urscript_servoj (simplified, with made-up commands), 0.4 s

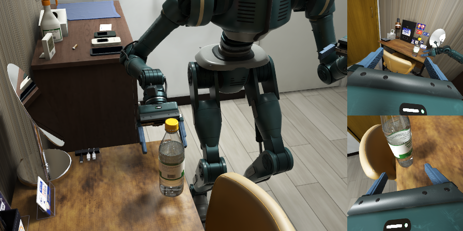R joints -25 36 20 125 -144 49 6, 427 -394 76, 82 1 -57, 2 -100 1, 100. L joints 9 18 3 132 -101 66 -34, 421 101 279, 49 -87 -7, -87 -48 -5, 110. Torso joints 323. Camera 1169 -540 670, -82 19 -55, 22 98 0
right: servoj([-0.4421, 0.6239, 0.3521, 2.1801, -2.5165, 0.8473, 0.1052])
right: rq_move(23)
left: servoj([0.1498, 0.3139, 0.0587, 2.3036, -1.7688, 1.1587, -0.5935])
left: rq_move(0)
set_torso([0.323])

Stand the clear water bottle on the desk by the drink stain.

right: servoj([-0.2231, 0.6141, 0.1897, 1.9725, -2.5662, 0.8134, 0.0803])
right: rq_move(70)
